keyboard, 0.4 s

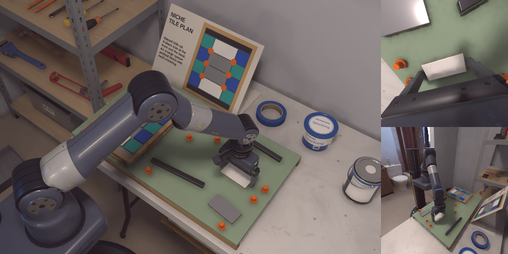R 149 1121 761, 0 100 1, -76 0 65, 110. Base. Camera 1917, 0 76 65, 100 0 0

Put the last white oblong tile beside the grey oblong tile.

> w1 x20
